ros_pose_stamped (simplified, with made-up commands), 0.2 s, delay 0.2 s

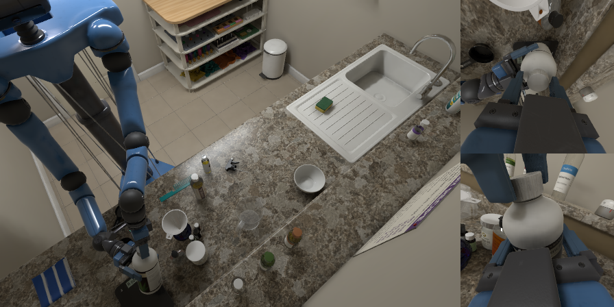R 777 -128 167, 88 47 2, 40 -78 47, 89. L 736 -99 249, 35 -34 -87, 93 2 37, 56. Base. Camera 1105 78 1215, -43 28 -86, 60 80 -4
right_pose: {position: {x: 0.7773, y: -0.1278, z: 0.1673}, orientation: {x: 0.617, y: 0.329, z: 0.715, w: 0.003}}
right_gripper: {position: 0.0886}
left_pose: {position: {x: 0.7361, y: -0.0991, z: 0.2486}, orientation: {x: 0.699, y: 0.668, z: 0.010, w: 0.255}}
left_gripper: {position: 0.0559}
base: {forward: 0.0000, left: 0.0000, turn_left: 0.000}

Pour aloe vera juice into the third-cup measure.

right_pose: {position: {x: 0.7765, y: -0.1274, z: 0.1690}, orientation: {x: 0.616, y: 0.331, z: 0.715, w: 0.004}}
right_gripper: {position: 0.0831}
left_pose: {position: {x: 0.7355, y: -0.0991, z: 0.2491}, orientation: {x: 0.668, y: 0.698, z: -0.001, w: 0.257}}
